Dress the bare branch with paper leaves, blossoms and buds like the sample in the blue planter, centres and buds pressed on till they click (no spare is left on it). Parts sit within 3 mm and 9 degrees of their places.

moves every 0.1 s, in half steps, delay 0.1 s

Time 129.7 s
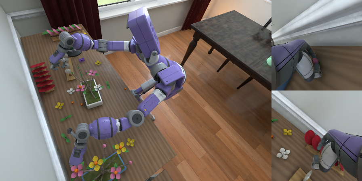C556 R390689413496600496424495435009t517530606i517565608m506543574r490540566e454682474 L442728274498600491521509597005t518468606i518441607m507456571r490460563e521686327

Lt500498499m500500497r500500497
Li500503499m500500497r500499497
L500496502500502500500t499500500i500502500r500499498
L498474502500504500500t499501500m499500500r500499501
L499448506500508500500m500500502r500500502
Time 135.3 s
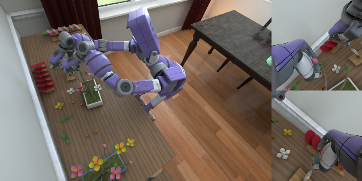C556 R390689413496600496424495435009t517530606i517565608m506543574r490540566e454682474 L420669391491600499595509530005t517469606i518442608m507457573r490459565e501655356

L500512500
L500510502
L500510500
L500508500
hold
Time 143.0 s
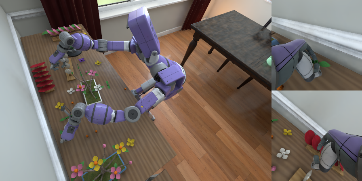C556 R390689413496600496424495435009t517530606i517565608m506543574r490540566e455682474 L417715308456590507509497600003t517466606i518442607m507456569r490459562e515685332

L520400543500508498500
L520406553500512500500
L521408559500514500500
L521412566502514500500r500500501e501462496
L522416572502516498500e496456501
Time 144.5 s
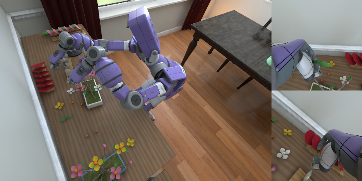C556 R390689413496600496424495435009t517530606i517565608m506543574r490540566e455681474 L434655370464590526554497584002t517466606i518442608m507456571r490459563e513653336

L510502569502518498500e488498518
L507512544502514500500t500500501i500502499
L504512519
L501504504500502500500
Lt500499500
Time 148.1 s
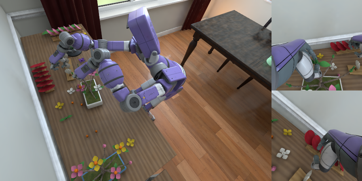C556 R390689413496600496424495435009t517530606i517565608m506543574r490540566e454682474 L437665384472590533572497570007t517469606i518439608m506456569r490459562e512658335

Lr500500503
Lm500501503
Lm500500502r500500503
Lm500500502
Lm500500502
hold
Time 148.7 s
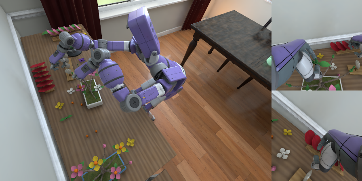C556 R390689413496600496424495435009t517530606i517565608m506543574r490540566e454682474 L437665384472590533572497570009t517470606i518436608m506457574r490459566e512658335

hold
L500480500
L500458498
L502456492496502497500
L504464478491506492500e505466503
Re500498500 L512472451488508489500e519470488
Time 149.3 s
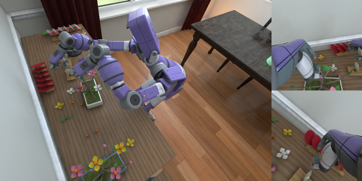C556 R390689413496600496424495435009t517530606i517565608m506543574r490540566e454682474 L437658382474591532572497569009t517470606i518436608m506457574r490459566e512654337

L519476424486510487500
L523482407488512487500
L524484401489514492500
L525486397489514492500
L525490399489514492500
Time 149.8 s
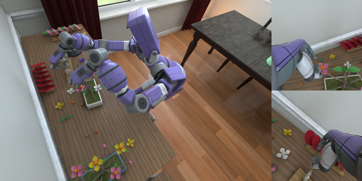C556 R390689413496600496424495435009t517530606i517565608m506543574r490540566e455682474 L443652359486596524579497561009t517470606i518436608m506457574r490459566e519649329

L525490397489514494500e542492466
L525488395489514494500
L527488397489514494500
L525490397489514494500
L524490401491514496500
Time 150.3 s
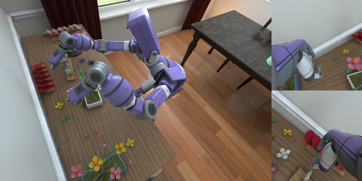C556 R390689413496600496424495435009t517530606i517565608m506543574r490540566e454682474 L451649331495599516587496550009t517470606i518436608m506457574r490459566e530649321

L525490407491514496500
L519492424493512496500
L514494444495508497500
L508496471496504499500
hold
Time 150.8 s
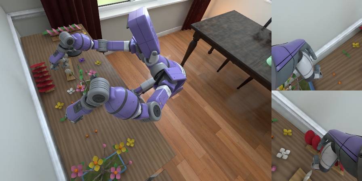C556 R390689413496600496424495435009t517530606i517565608m506543574r490540566e454682474 L456647310500599510591496541009t517470606i518436608m506457574r490459566e534647318

L500500500
hold
hold
B499503493
B496508482
B493514469
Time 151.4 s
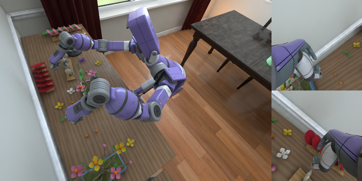C556 R390689414496600496424495436009t517530606i517565608m506543574r490540566e455682475 L455647311499600509591497540009t517470606i518436608m506457574r490459566e534647318

B491520457
B489525446
B488529438
B487532432
B487534427
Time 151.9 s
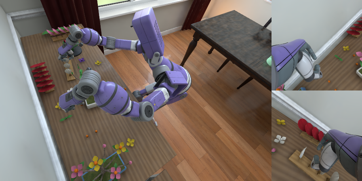C556 R398689438496600497414495450009t517530606i517565608m506543574r490540566e472682487 L445647325501600509597497524009t517470606i518436608m506457574r490459566e523647319

B486535424
B486535423
B487533428
B487531433
B488528439
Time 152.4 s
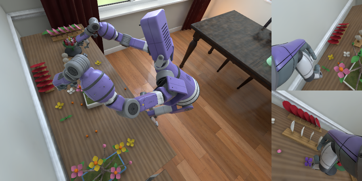C556 R419689473495600498403495476009t517530606i517565608m506543574r490540566e504682499 L432647351504600509600497496009t517470606i518436608m506457574r490459566e506647323

B490524448
B492519459
B494513471
B497507483
hold
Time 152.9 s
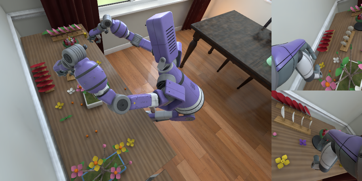C556 R438689491495600499400495494009t517530606i517565608m506543574r490540566e526682502 L428647369505600508597497478009t517470606i518436608m506457574r490459566e496647329

hold
hold
hold
L493522486500504502500
L482546470500508502500
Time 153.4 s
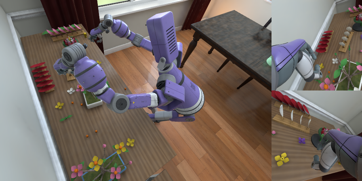C556 R439689492495600499400495495009t517530606i517565608m506543574r490540566e527682502 L428647371505600508597497477009t517470606i518436608m506457574r490459566e496647329

L472568456498512502500
L470580449497516504500
L468588447499518504500
L468588447499518504500
L466590444499516504500
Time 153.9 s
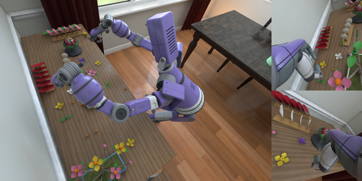C556 R439689492495600499400495495009t517530606i517565608m506543574r490540566e527682502 L421665359503600506594499465009t517470606i518436608m506457574r490459566e497659320

L468588447499516504500
L470590449497516504500e510532482
L471592451499516504500
L471594451499518506500
L472596456499518506500
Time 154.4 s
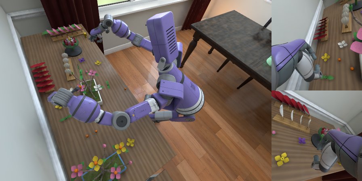C556 R439689492495600499400495495009t517530606i517565608m506543574r490540566e527682502 L413690345501600504587501451009t517470606i518436608m506457574r490459566e499670315

L475598462499518506500
L480594469499516504500
L488582479499514504500
L494558491499512504500
L497532495
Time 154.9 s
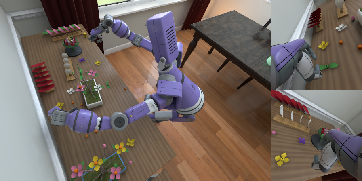C556 R439689492495600499400495495009t517530606i517565608m506543574r490540566e527682502 L407715335497600504578505438009t517470606i518436608m506457574r490459566e497679318

hold
hold
hold
L504514511
L508530522
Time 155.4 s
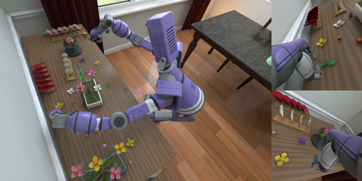C556 R439689492495600499400495495009t517530606i517565608m506543574r490540566e527682502 L406719335496600504576505436009t517470606i518436608m506457574r490459566e497680319

L507538518
L502534509
L501526504
L500520502
L500512500
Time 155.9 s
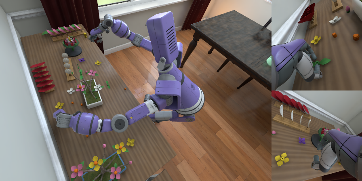C556 R439689492495600499400495495009t517530606i517565608m506543574r490540566e527682502 L407728338496600504576505436009t517470606i518436608m506457574r490459566e499686318

hold
hold
Lt500497500i500503500
Lt500495500i500505500
hold
Li500505500
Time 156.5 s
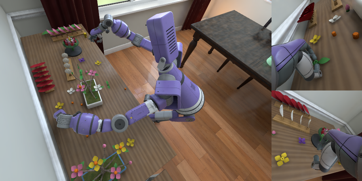C556 R439689492495600499400495495009t517530606i517565608m506543574r490540566e527682502 L407729338496600504576505436004t517467606i518439608m506457574r490459566e499686318

Li500504500
Lt500502500i500501500
Lt501501499i501501499m500499499r500500499
Lm500500498r500500497
Lt500498499i500503499m500500497
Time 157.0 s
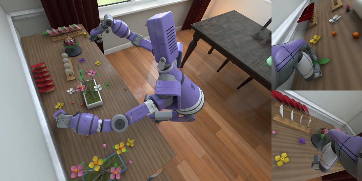C556 R439689492495600499400495495009t517530606i517565608m506543574r490540566e527682502 L407729338496600504576505436004t518467606i519441608m506457573r490459565e499686318

Lm500500497r500500497
hold
hold
L500476502500498500500m500500499
L499446504500496500500
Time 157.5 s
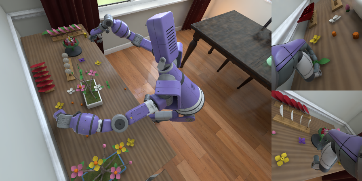C556 R439689492495600499400495495009t517530606i517565608m506543574r490540566e527682502 L407728338496600504577505436002t517466606i518443608m506457570r490459562e499686318

L502422509500492500500e501464486
L503406517500490500500m500500501
L503402527500488500500r500500501
L505404538500488500500
L507408546500488500500
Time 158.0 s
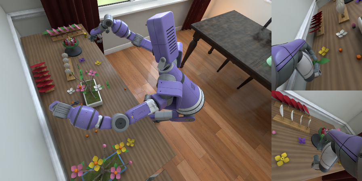C556 R439689492495600499400495495009t517530606i517565608m506543574r490540566e527682502 L408705343496600503582506443002t517466606i518443608m506457570r490459562e499678316

L507412555500488500500
L508418563500488500500m500500501
L510422569500488500500
L512428574500488498500e485462534
L513432578500486498500e487456536
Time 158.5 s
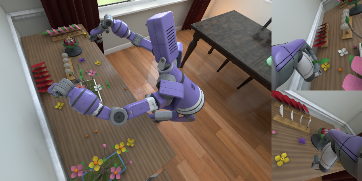C556 R439689492495600499400495495009t517530606i517565608m506543574r490540566e527682502 L410682359495600503588506453001t517466606i518443608m506457571r490459563e496669321

L516438583500486500500e486462540
L519444588500486500500
L521454590500486500500
L522460594500484500500
L526470595500484500500
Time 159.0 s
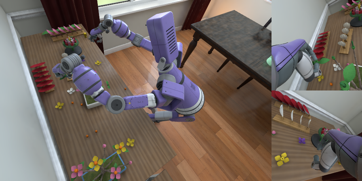C556 R439689492495600499400495495009t517530606i517565608m506543574r490540566e527682502 L415667383495600502594505465001t517466606i518443608m506457571r490459563e491659333

L528482595500484500500
L530498594500482502500e491484553
L528514583500482500500
L523524560500486500500
L514530531500490500500
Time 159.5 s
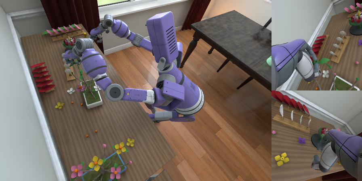C556 R439689493495600499400495495009t517530606i517565608m506543574r490540566e527682502 L422666407495600501598505481001t517466606i518443608m506457571r490459563e489655348

L506522511r500500501
hold
hold
L500500500
L500500500500498500500
L500502500500490500500
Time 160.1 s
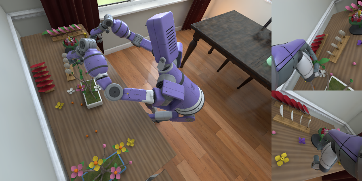C556 R439689492495600499400495495009t517530606i517565608m506543574r490540566e527682502 L424669409495600501599505484001t517466606i518443608m506457571r490459564e488657349

L500506502500482500500
L500506502500486500500
L500506500
L500510498
L500514500
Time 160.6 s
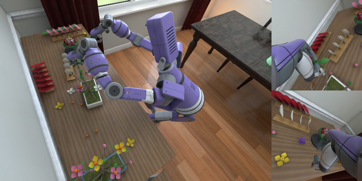C556 R439689492495600499400495495009t517530606i517565608m506543574r490540566e527682502 L424671410495600501600505493001t517466606i518443608m506457571r490459564e488657351

L500510500
L500504500
hold
hold
L500502500r500500499
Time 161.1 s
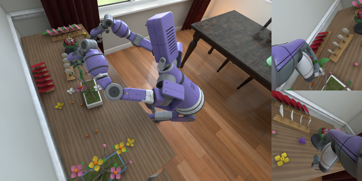C556 R439689492495600499400495495009t517530606i517565608m506543574r490540566e527682502 L423673410495600501600505493001t517466606i518443608m506457571r490459564e488658350

L500506500500502500500t500499500i500503499m500500499
L500512500
L500516500r500500499
L500518500
L500518500
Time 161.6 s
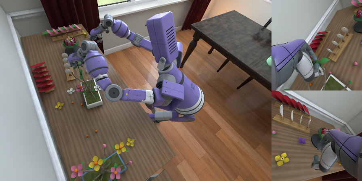C556 R439689492495600499400495495009t517530606i517565608m506543574r490540566e527682502 L423675410495600500600505492001t517466606i518443608m506457570r490459562e488659350

L500518500m500499499
L500516500
hold
hold
hold
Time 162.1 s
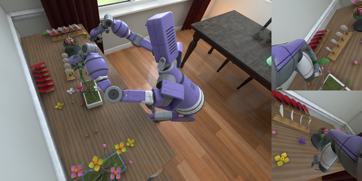C556 R439689492495600499400495495009t517530606i517565608m506543574r490540566e527682502 L423679410495600501600505492002t517466606i518443608m506456569r490459562e488662349

Li500501500
Lt500500499i500501500
Lt500501500i500499500
Lt500502500i500499499
Lt500503500i500498499
Lt500503500i500497500
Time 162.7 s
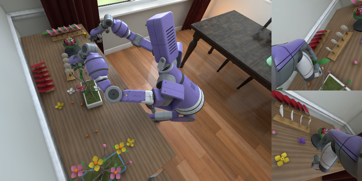C556 R439689492495600499400495495009t517530606i517565608m506543574r490540566e527682502 L423679410495600501600505492004t517467606i518442608m506456569r490459562e488662349

Lt500504500i499494500m500500502r500500502
Lt500501500m500501503r500500503
Lm500500504
Lr500500502
Lm500500502
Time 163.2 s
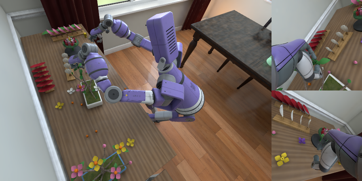C556 R439689492495600499400495495009t517530606i517565608m506543574r490540566e527682502 L423679410495600501600505492010t517471606i518436608m506457572r490459565e488662349

hold
Lm500500501
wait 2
L500478500t499506500i499495500
L502456502t499510501i499489500
L503456513500504500500t499509501
L508474530500510500500t500506500e502476521
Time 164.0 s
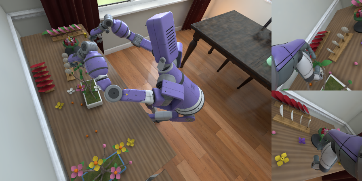C556 R439689492495600499400495495009t517530606i517565608m506543574r490540566e527682502 L423674410495600501600505492018t517476606i517430608m506456574r490459566e488659350

L513500556500514498500
L521520580500516498500
L524540591500516500500
L526550593500516500500
L527558589500518498500
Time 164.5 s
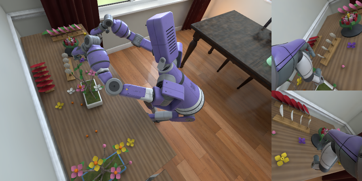C556 R439689493495600499400495495009t517530606i517565608m506543574r490540566e527682502 L428675426496600501598504480027t517482606i516424608m506456574r490459566e488658360

L527562587500518498500e502524549
L528568585500516500500
L527570579500514500500
L527576577500514500500
L526578575500514500500
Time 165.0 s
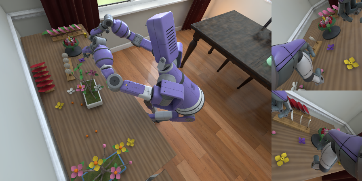C556 R439689492495600499400495495009t517530606i517565608m506543574r490540566e527682502 L435693450497600501594503465027t517482606i516424608m506456574r490459566e489666374

L524584570500514498500e514528544
L519582557500512498500e512512533
L513570537500510500500e508508520
L506554520500508500500e506514509
L503530507e502512502
